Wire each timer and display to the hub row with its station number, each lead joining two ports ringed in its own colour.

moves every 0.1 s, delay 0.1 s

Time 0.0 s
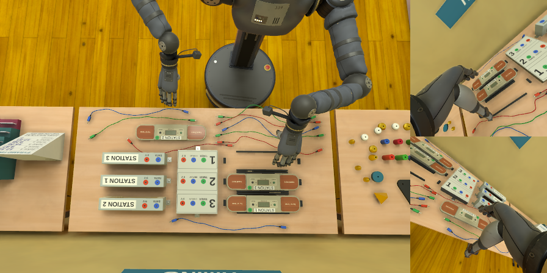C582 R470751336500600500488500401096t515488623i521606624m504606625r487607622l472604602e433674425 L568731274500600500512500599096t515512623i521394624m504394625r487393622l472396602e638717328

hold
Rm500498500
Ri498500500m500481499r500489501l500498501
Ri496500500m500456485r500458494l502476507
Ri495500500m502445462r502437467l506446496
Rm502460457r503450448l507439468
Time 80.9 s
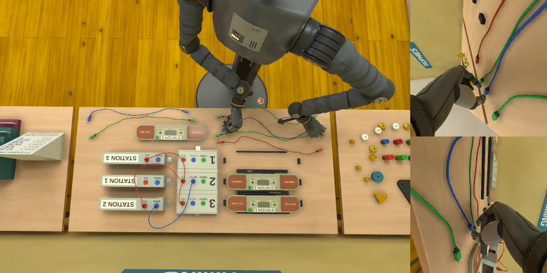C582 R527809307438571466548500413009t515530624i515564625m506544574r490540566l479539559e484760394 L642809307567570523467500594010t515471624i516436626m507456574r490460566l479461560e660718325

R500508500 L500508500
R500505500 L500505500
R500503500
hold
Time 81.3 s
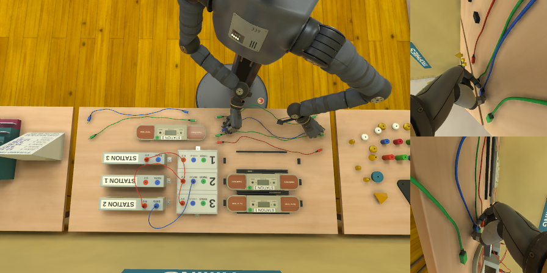C582 R527812307439571465549500413009t515530624i515564625m506544574r490540566l479539559e484760394 L642812307567570523467500594009t515471624i515436626m507456574r490460566l479461560e658720326

L500502500500500501500
hold
Rt501504500i500498500 Lt501496500i501505500
Rt501505500i500497500
Lt501495500i501506500
Rt501505500i501496500 Lt500495500i501508499
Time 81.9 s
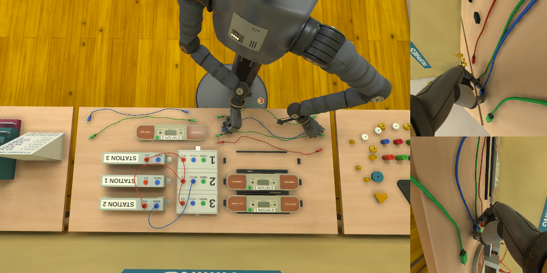C582 R527812307439571465549500413007t514532624i515564625m506544574r490540566l479539559e484760394 L642812307567571523467501594007t515468624i515437626m507456574r490460566l479461560e659720326

Rt501505500i501495500 Lt500495500i501508499
Rt501505500 L500502501t500495500i501509499
Rt501505500i501494500 Lt500499500i501510499
Rt501501500i501493500 Lt501490496i502515495m500500499r500500499l500500499
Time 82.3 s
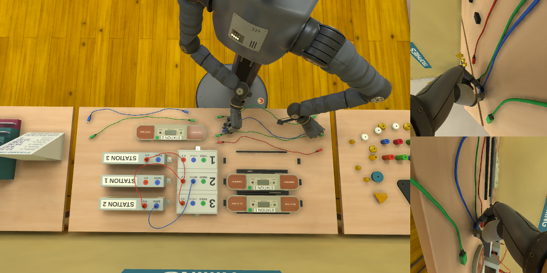C582 R528812306439571465549499413001t515537625i515562626m506544574r490540566l479539559e484760394 L642812306567571523467501594001t515464625i515440627m507456574r490460566l479461560e659720326

Rt501506498i501492498 Lt503479491i505524489m500500497r500500497l501500497
Rt502517493i503482492m500500497r500500497l500500498 Lt504470486i506532483
Rt503528487i505472486 L500502502t504472487m500500497r500500497l501499497
Rt504528486i506470485m500500497r500500497l501500497 Lm500500497r500500497l501499497
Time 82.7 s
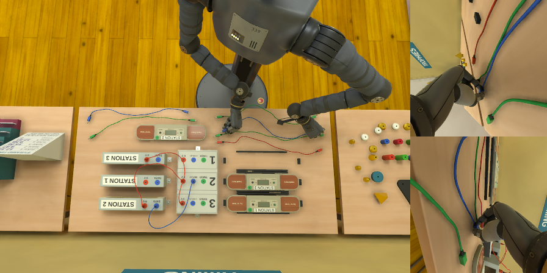C582 R528812306439571464549499413000t515538624i515560626m506544573r490540565l479539559e484760394 L642812306567571523467501594000t515462624i516441626m507456572r490460564l479461557e659720326

Rt504527487m500500497r500500497 Li506532484m500500497r500500497
Rm500500497r500500497l501500498 Lm500500497r500500497l500500498
Rm500500497r500500497l500500498
Rm500500497r500500497l500500498 Lm500500497r500499497l500500498
